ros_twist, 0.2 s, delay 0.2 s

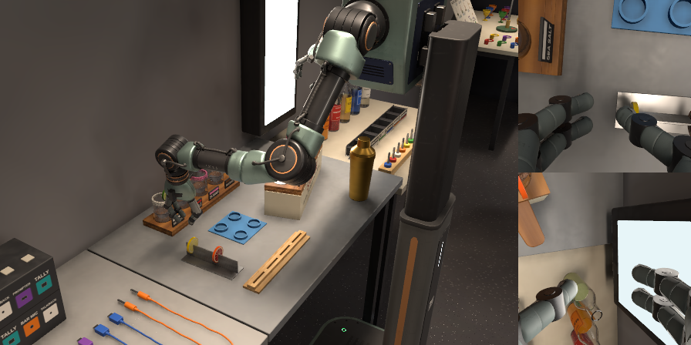R 452 -311 294, 47 0 -88, 88 -1 47, 47, tips 0 -33 146, 12 32 147, -12 32 147. L 445 410 111, 8 -20 -98, -100 -4 -7, 19, tips 0 19 146, 12 -18 147, -12 -18 147. Base. Camera -412 1410 970, 46 -75 -48, -85 -53 0

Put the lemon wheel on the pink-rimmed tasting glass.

right_twist: {linear: {x: 0.000, y: 0.000, z: 0.000}, angular: {x: 0.00, y: 0.00, z: 0.00}}
right_gripper: {position: 0.048}
right_thumb: {thumb_x: 0.000, thumb_y: 0.000, thumb_z: 0.000}
right_index: {index_x: 0.000, index_y: 0.000, index_z: 0.000}
right_middle: {middle_x: 0.000, middle_y: 0.000, middle_z: 0.000}
left_twist: {linear: {x: -0.038, y: 0.029, z: -0.012}, angular: {x: -0.07, y: -0.01, z: 0.00}}
left_gripper: {position: 0.019}
left_thumb: {thumb_x: 0.000, thumb_y: 0.000, thumb_z: 0.000}
left_index: {index_x: 0.000, index_y: 0.000, index_z: 0.000}
left_middle: {middle_x: 0.000, middle_y: 0.000, middle_z: 0.000}
cmd_vel: {linear: {x: 0.000, y: 0.000}, angular: {z: 0.00}}
